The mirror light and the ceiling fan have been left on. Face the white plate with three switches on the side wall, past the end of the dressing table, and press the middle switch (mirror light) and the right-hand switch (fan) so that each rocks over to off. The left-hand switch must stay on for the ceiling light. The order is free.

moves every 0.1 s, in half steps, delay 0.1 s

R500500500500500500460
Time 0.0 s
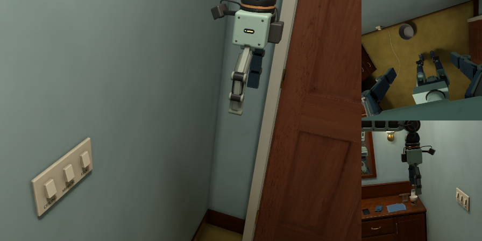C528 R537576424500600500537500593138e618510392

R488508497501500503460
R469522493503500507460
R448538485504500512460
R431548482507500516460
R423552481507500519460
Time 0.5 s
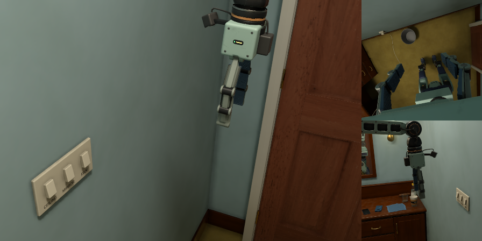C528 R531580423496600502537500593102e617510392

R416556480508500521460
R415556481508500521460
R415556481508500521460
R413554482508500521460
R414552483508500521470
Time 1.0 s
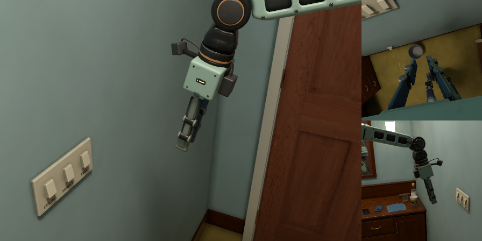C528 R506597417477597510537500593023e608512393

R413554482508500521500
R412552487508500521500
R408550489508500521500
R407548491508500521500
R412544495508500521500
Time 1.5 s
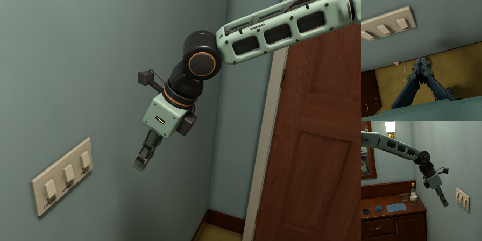C528 R482611413460590517538500593000e594517394

R414536499508500521500
R429524506506500518500
R445512509504500512500
R467504508504500509500
hold
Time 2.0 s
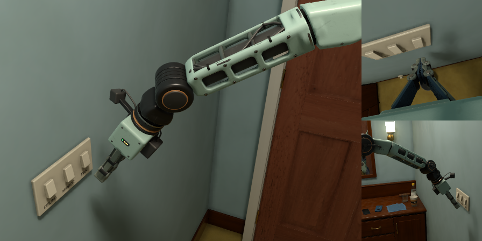C528 R463619414448583521538500593000e580524392

hold
R500498500500500500500
hold
hold
R501492503
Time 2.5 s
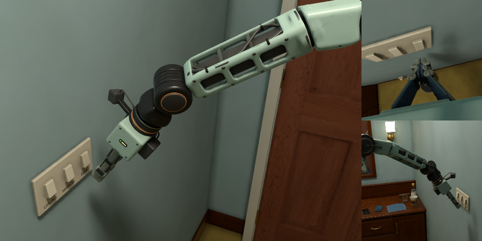C528 R463619414447582522538500593000e579525392

R499482509
R493480512
R483488513
R476496513
R477498512
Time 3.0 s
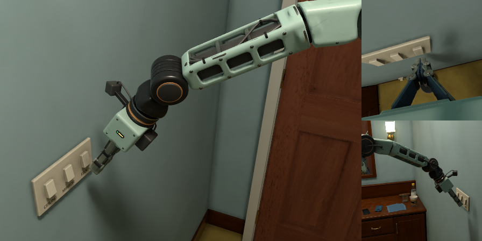C528 R460615416447582522538500593000e579525393

R484500507
hold
hold
R504500493
R511500481
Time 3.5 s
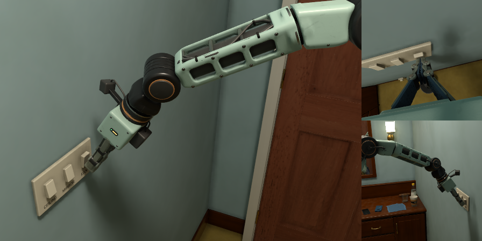C528 R458615417447582522538500593000e576527395

R511500462
R502498450
R487502448
R477502453
R474500470
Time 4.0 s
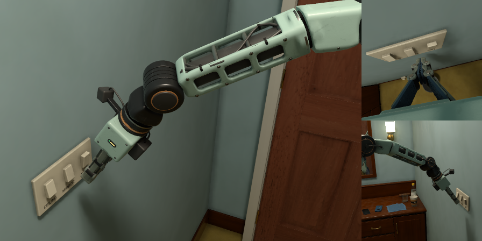C528 R458615406447582522538500593000e577526389

R476500490
R477500503
R480500506
R487498506
hold
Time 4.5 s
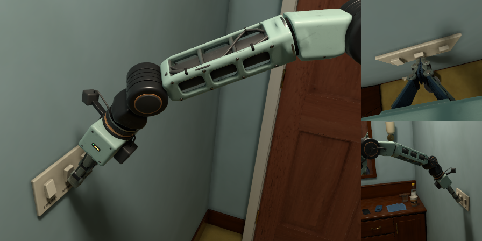C528 R453615404448582522538500593000e572529388

hold
R509496496501500503540
R530490490501500503540
R549478481500500500540
R556464478500500500540
R556456478500500500540
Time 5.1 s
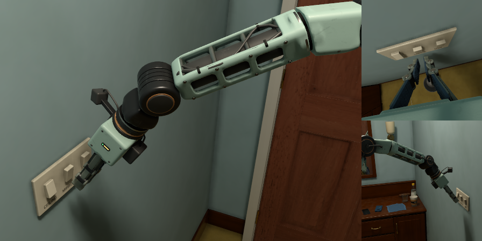C528 R459613402447582522538500593021e578525387

R553450478498500499540
R547446480499500497540
R541450483501500498540
R530462485500500500540
R521472492498500499540
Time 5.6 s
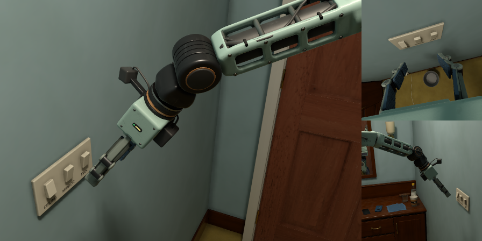C528 R472599396446582522538500593092e593517385

R508486498499500497532
hold
hold
R500500500
hold
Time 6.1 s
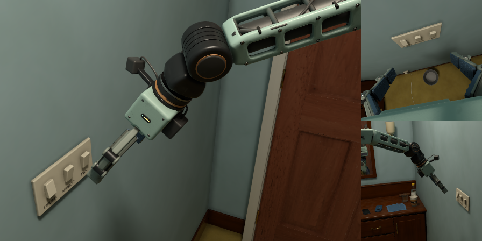C528 R475595395447582521537500593138e596515385

hold
hold
hold
hold
hold
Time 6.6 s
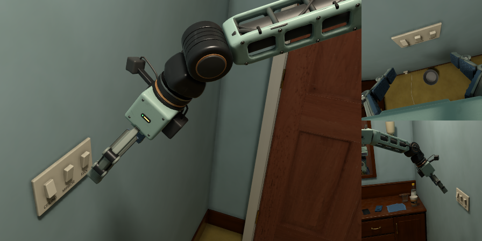C528 R475595395447582521537500593138e596515385

hold
hold
hold
hold
hold
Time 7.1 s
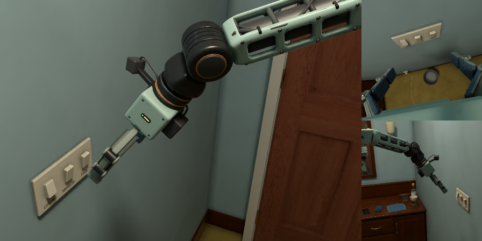C528 R475595395447582521537500593138e596515385

done
